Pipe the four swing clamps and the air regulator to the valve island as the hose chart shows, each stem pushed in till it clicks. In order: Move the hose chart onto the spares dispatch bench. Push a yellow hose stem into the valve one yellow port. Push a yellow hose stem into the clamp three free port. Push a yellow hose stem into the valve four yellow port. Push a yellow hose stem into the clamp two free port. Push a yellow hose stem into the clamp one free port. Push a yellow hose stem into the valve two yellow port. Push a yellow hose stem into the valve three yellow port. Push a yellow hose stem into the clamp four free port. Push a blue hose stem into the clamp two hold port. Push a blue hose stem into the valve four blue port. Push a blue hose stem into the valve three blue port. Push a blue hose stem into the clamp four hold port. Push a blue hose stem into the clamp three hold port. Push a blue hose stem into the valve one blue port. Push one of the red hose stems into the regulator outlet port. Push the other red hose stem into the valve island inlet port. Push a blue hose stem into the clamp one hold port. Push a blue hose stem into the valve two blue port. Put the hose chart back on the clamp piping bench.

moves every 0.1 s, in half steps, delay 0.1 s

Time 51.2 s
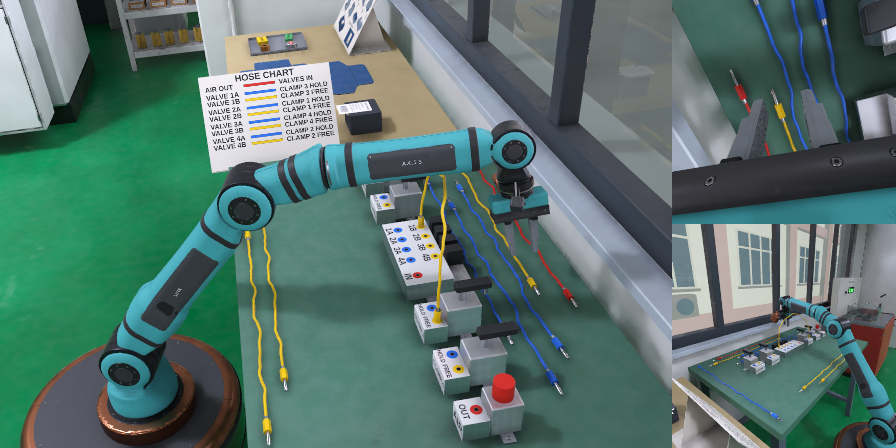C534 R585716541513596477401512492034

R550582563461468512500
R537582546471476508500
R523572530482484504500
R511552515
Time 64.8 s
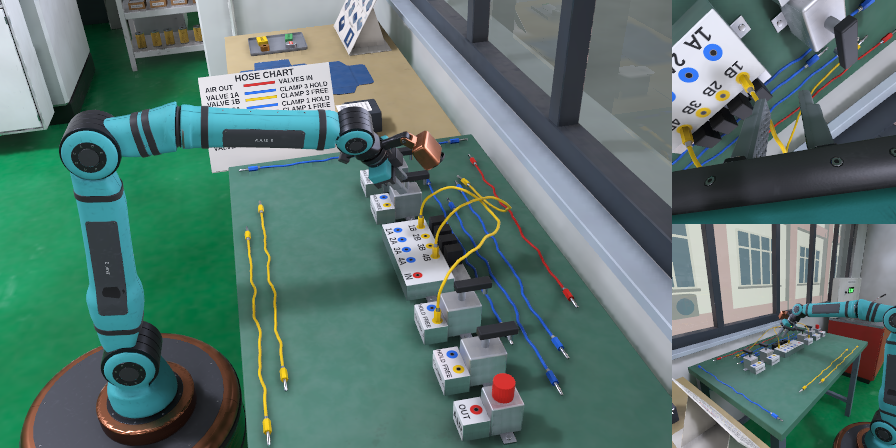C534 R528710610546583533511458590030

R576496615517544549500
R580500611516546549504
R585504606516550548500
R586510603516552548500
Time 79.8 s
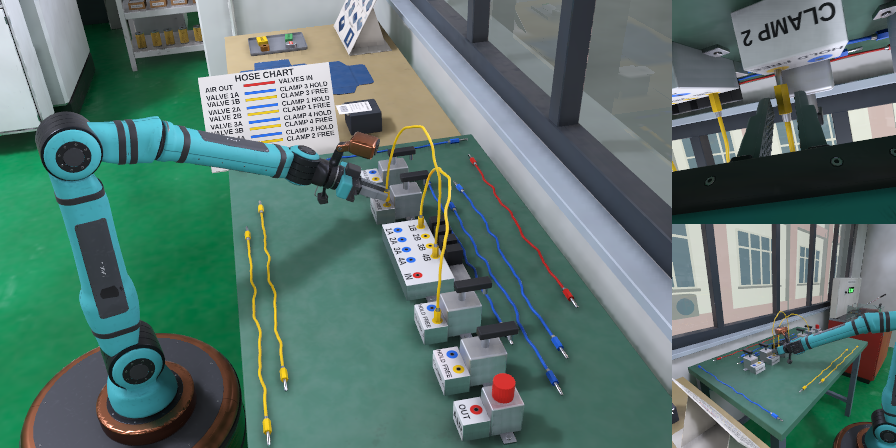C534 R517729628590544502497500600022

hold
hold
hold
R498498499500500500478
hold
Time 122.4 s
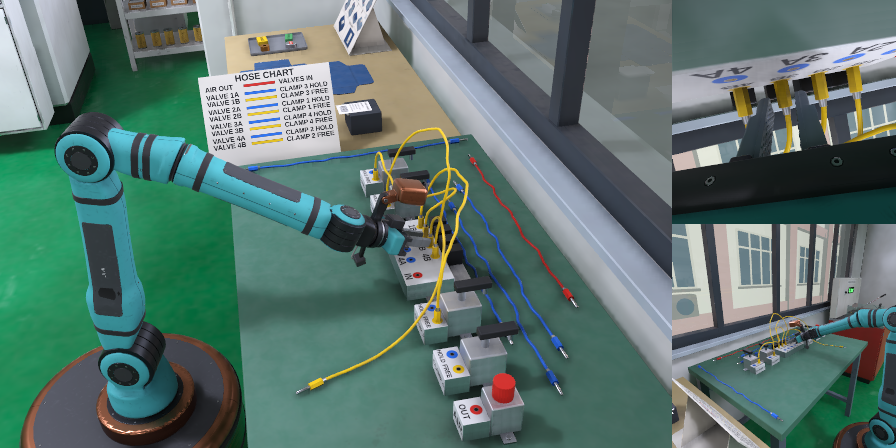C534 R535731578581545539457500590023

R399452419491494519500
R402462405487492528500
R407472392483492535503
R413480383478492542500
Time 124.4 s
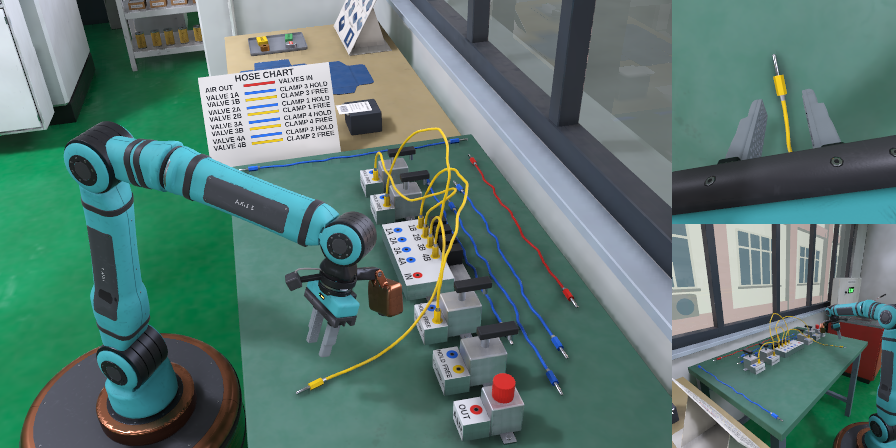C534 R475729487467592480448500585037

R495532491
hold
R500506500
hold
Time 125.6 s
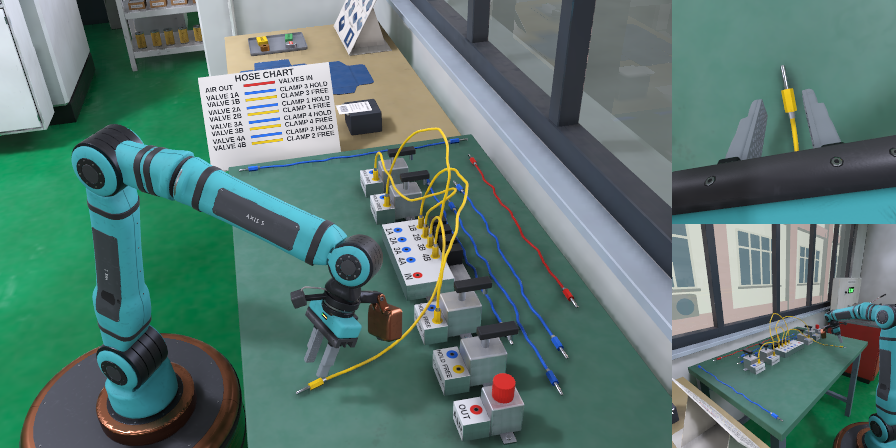C534 R474736484462589477448500585037

hold
hold
R497504500499500502488
R497512500
R497524500499502502500
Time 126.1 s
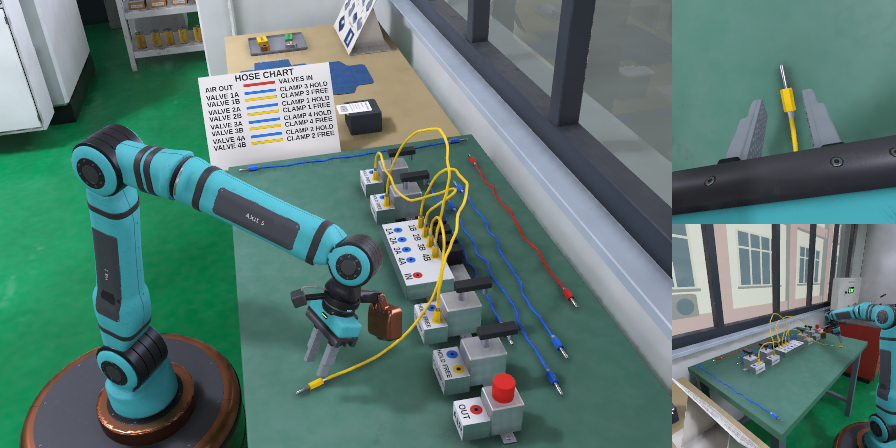C534 R473736484461589477448500585025

R496534502
R496540502
R496542502500502500500
R499534502
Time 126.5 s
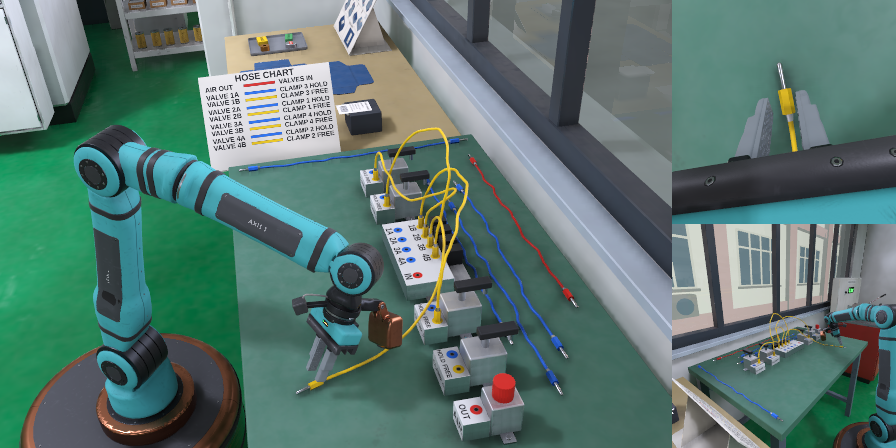C534 R473742484460589477449500586025

R499524502
R499514502
hold
R499500502
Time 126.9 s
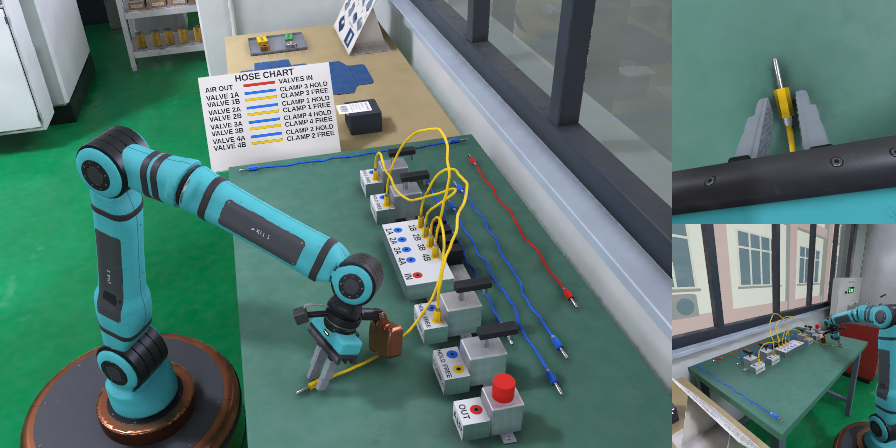C534 R473747484460589477449500586025

hold
R499496502500500500475
hold
hold
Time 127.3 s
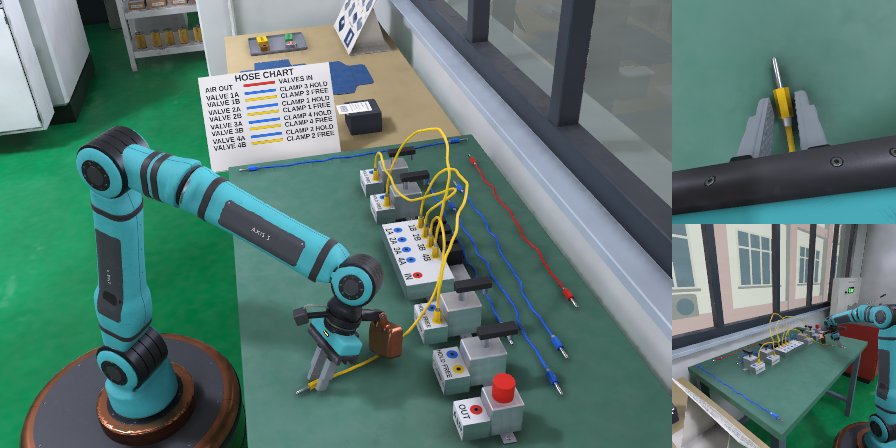C534 R473747485460589477449500586013

hold
R497498500
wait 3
R499484502
R503466502500500497500
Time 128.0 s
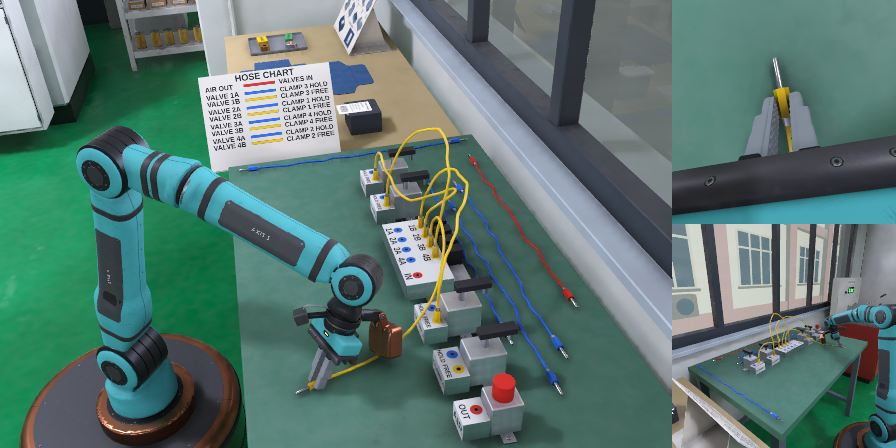C534 R473747484460589477449500586013

R510436503502500491500
R522410507507502485500
R541386510513504474500
R560374514518504464500
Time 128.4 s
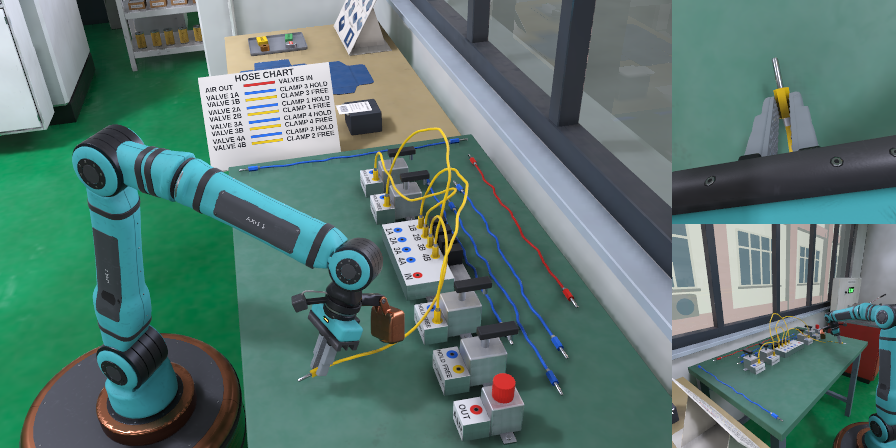C534 R476736485465591479450501587013

R580374517520506453500
R594378520524506446500
R605386522525506440500
R613392522527508437500
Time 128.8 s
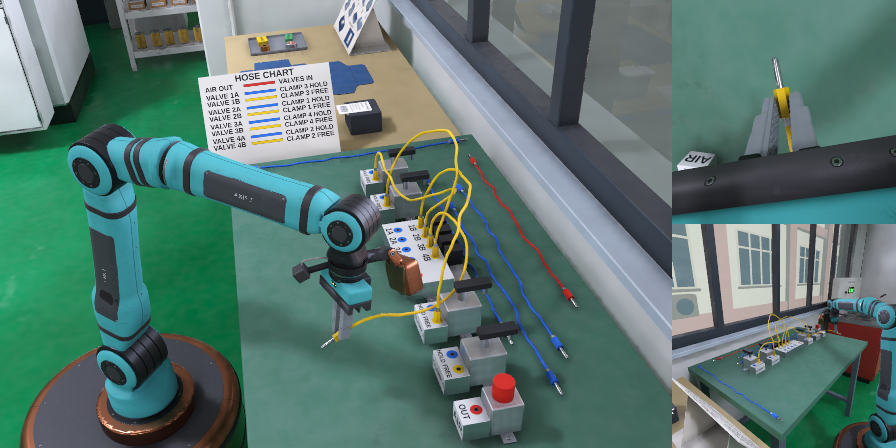C534 R489716488490599492453503588013

R619398520527508435500
R621404518528508436500
R623418512527508433500
R626432507528510432500
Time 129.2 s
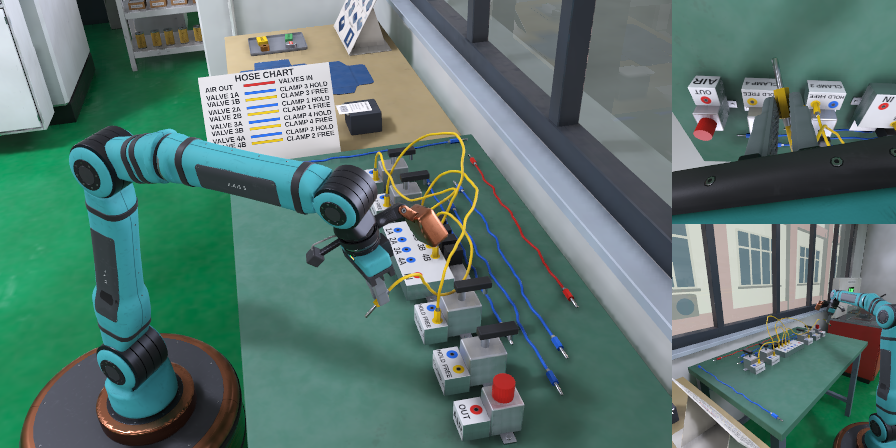C534 R509699491526596507459505591013

R623462496529512430500
R614492484530516429500
R599536468527520432500
R582570459524522437500
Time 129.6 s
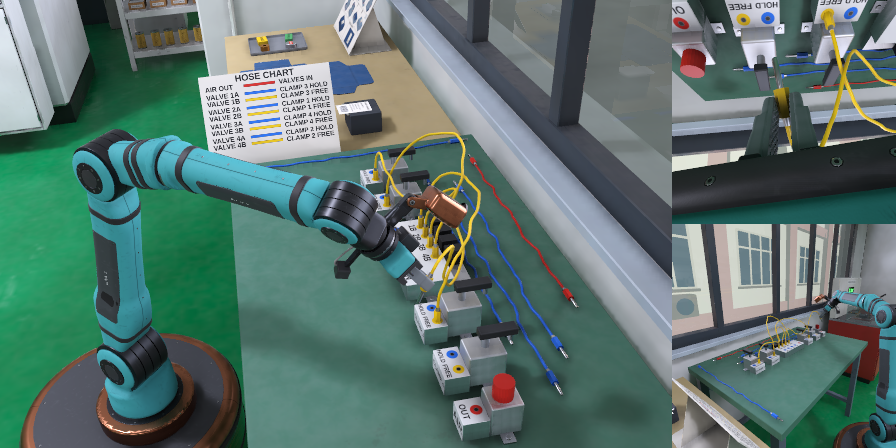C534 R530693490562576518467504594013

R559600454520522446500
R542618456514522457500
R524618466510518468500
R513606476505514480500
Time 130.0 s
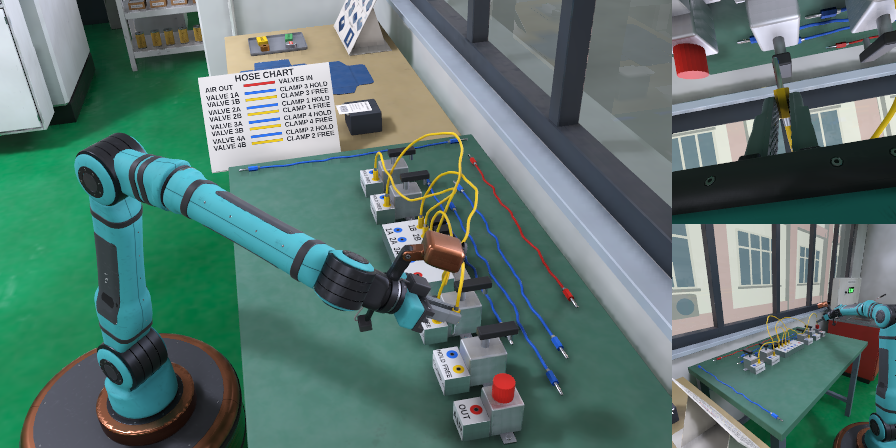C534 R540709483584552517479501598013

R505578488503508490500
R502552496502504496500
R500526500
hold
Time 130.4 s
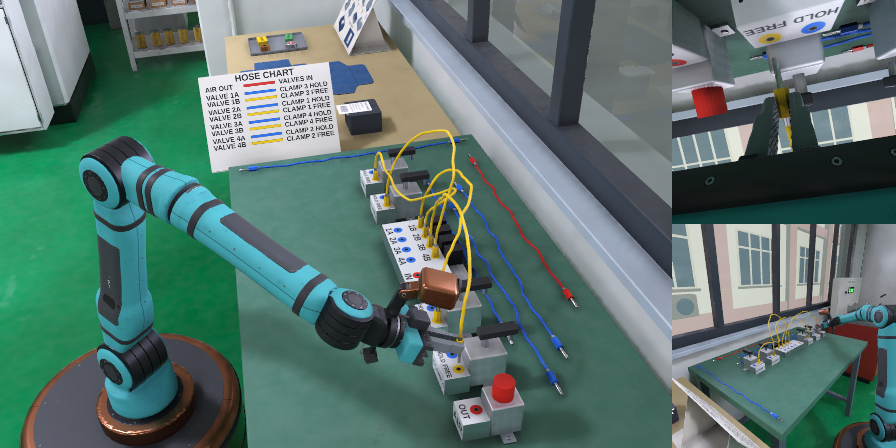C534 R542722481588545514484500599013

hold
hold
R498498502
hold
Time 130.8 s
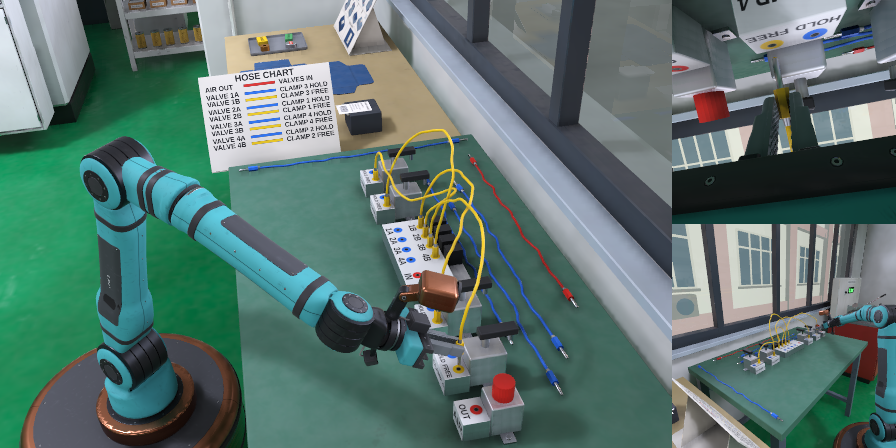C534 R542723480588545514484500599013

hold
R500506502
R500514502
R500522502
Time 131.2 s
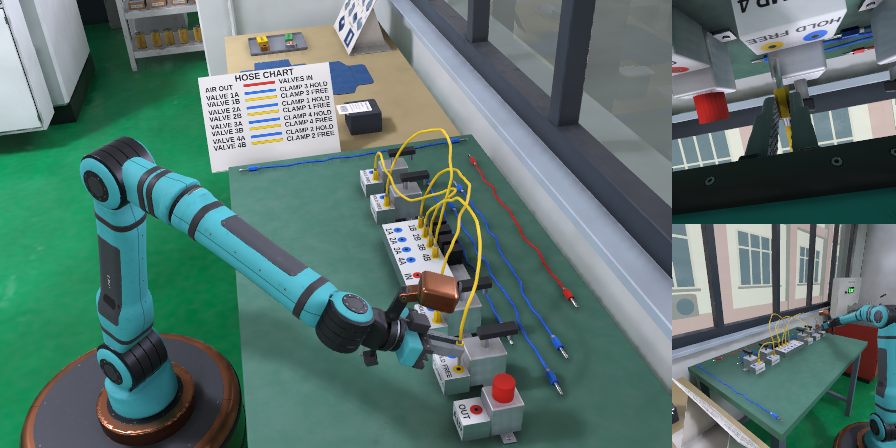C534 R542724480588545514484500599013

R498522502
R498516502
hold
hold
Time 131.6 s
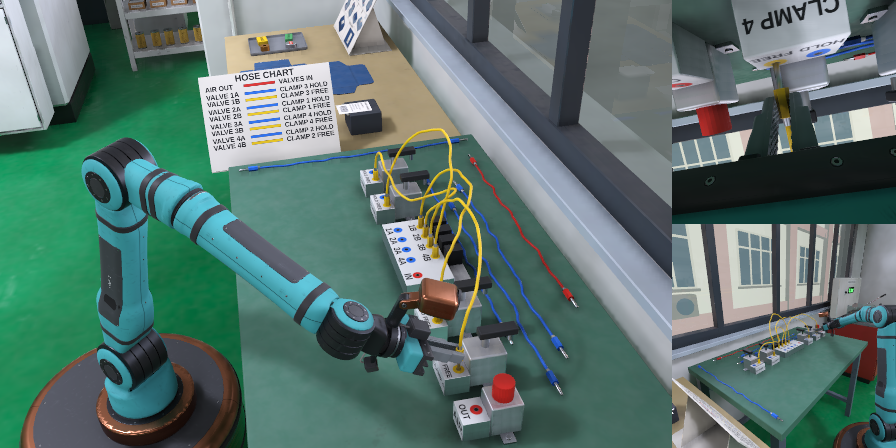C534 R542728480588545514484500599013

hold
R498512502
R498526502
R498538502
R500544502
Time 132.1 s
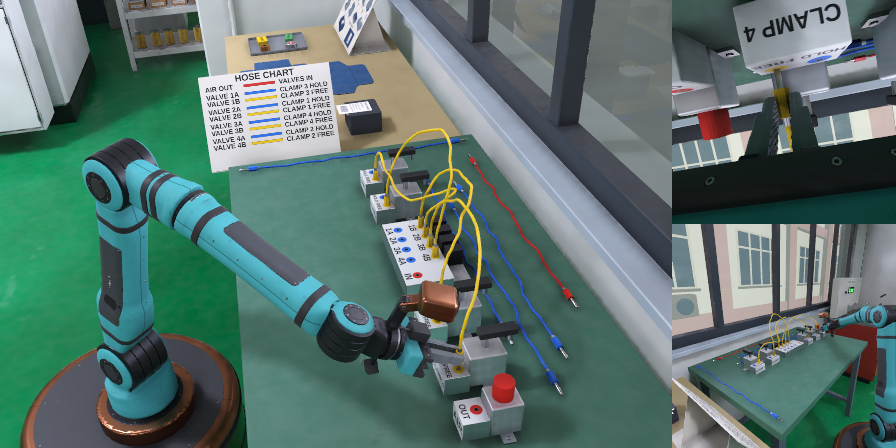C534 R542729480588545514484500599013

R500548502
R500556502
R500542502
R500536502
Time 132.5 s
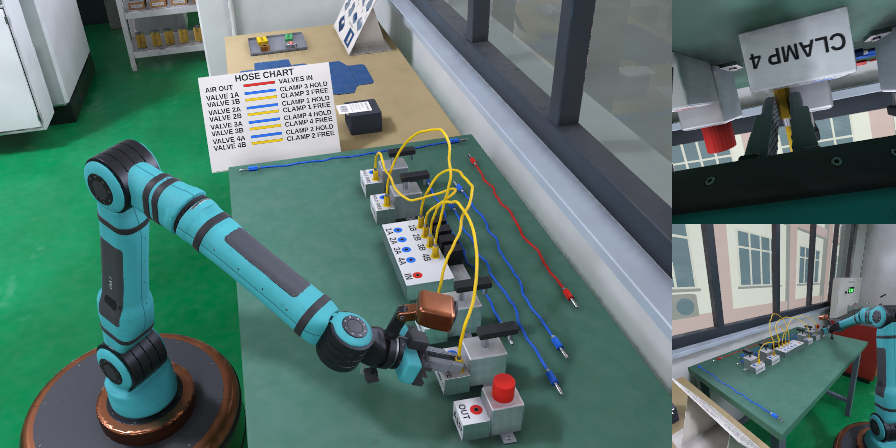C534 R542734480589543514484501599013

R500524502
R500510502
R500500502
R500494502
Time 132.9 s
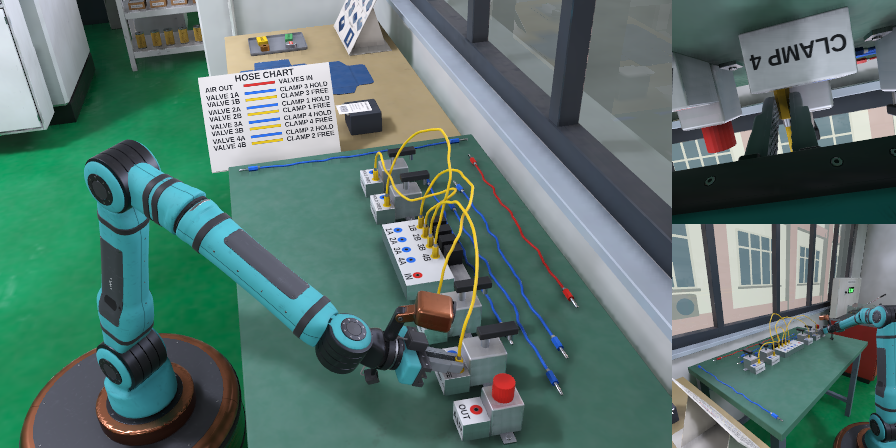C534 R542734480590542514484501599013

hold
hold
hold
R498496502500500500500
hold
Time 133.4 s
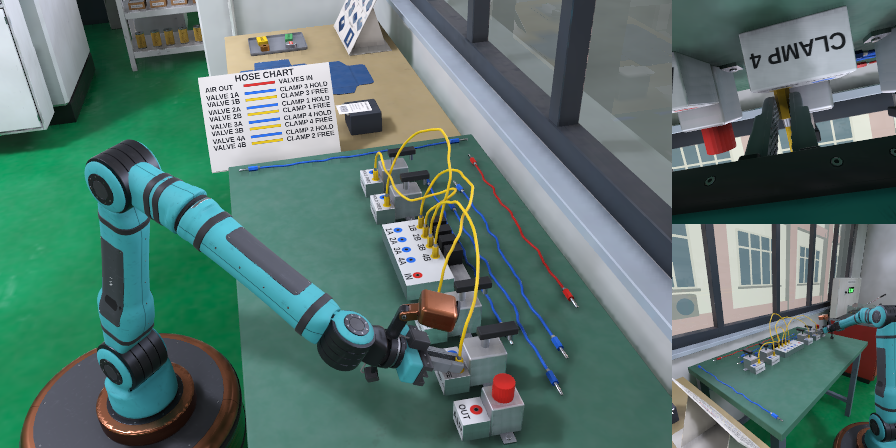C534 R542734480588545514484500599013

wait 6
R498496502500500500510
hold
hold
R492494501
R482486500500500502500
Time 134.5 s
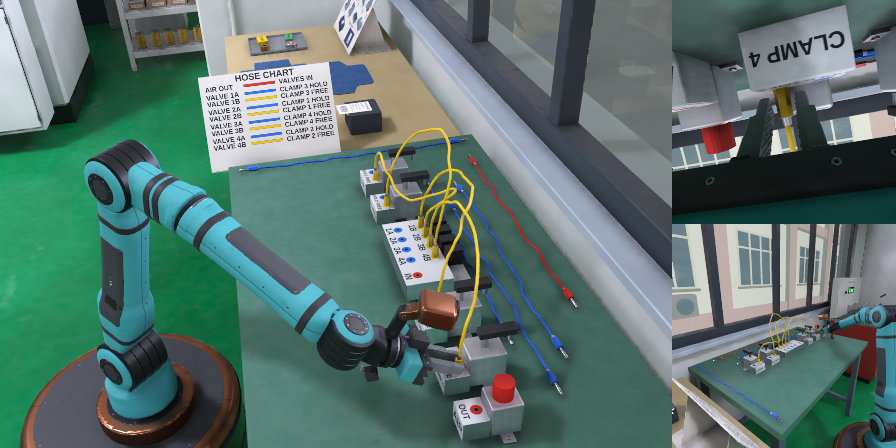C534 R542733480588545514484500599023

R458470507500500504500
R437454515501498506500
R420436539501498510500
R414426563502498516500
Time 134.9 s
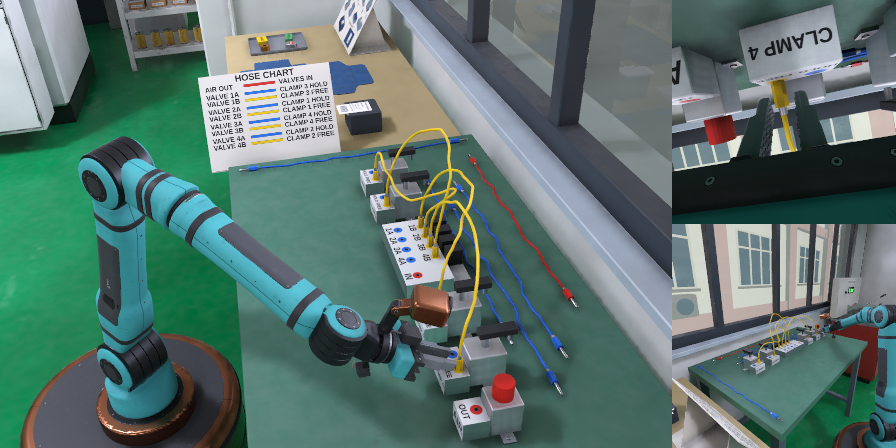C534 R536730481587547515484499599023

R423420592502498522500
R437420615503496528500
R451422631503496530500
R463426641502496532500
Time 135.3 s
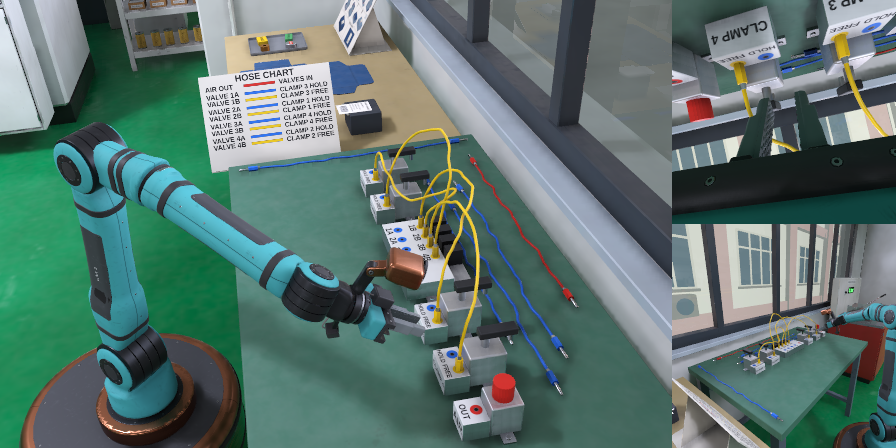C534 R523717494581556517482496598023

R471430646502498532500
R476432647502500532500
R481434649501502532500
R484436651501504534500
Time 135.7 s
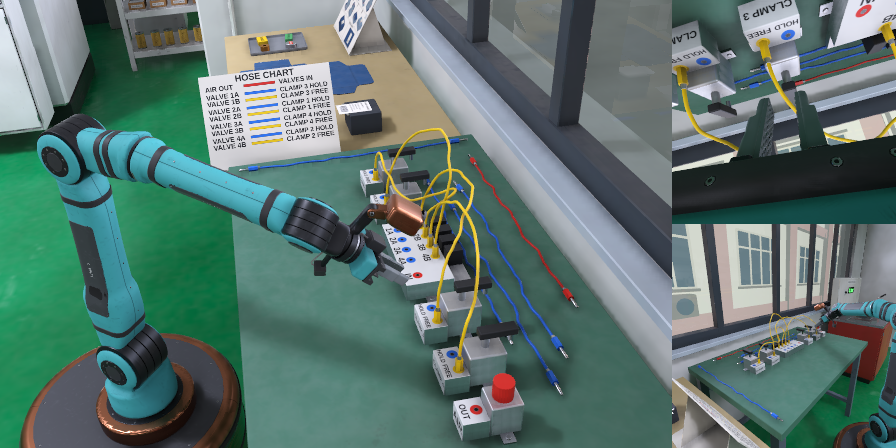C534 R518706518570569519482492598023

R490438652501506534500
R491438652499508534503
R494440654499510534500
R495442654500512534500
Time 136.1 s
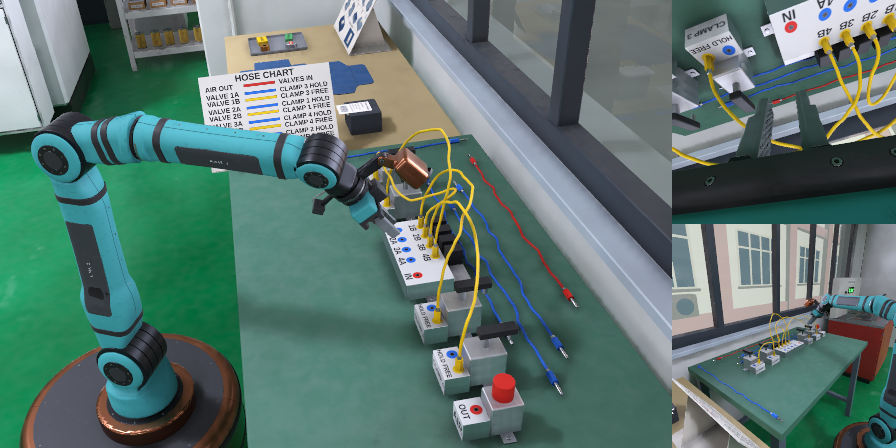C534 R516696544555582517487489599026

R498444656500516534500
R502446658498518534500
R505450660499520534500
R506454660499520532503
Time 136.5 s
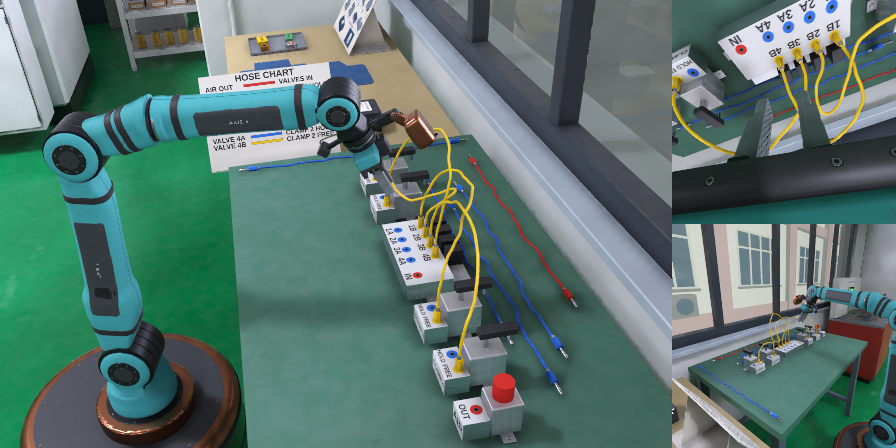C534 R516686570539592511498488599026

R510460660500522532500
R512464662499524533500
R518472663500528533500
R523482663500530533500
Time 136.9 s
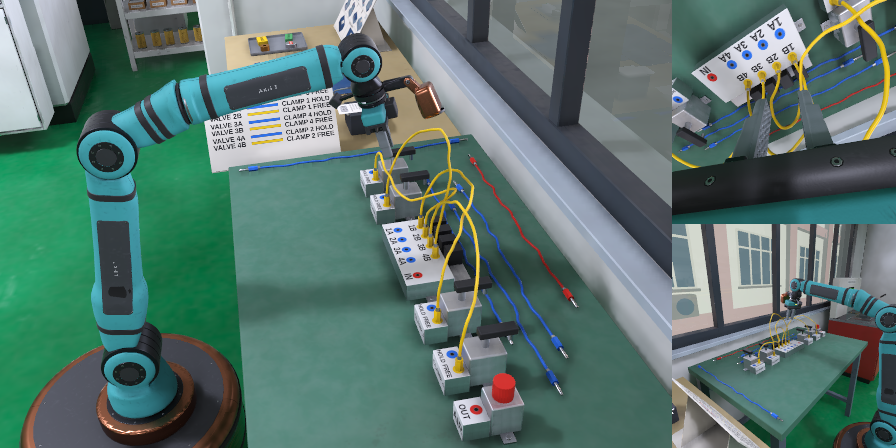C534 R518678601520598505516491598029

R529494660504534534500
R535508656505538534500
R543528648508542533500
R550546639511546534503
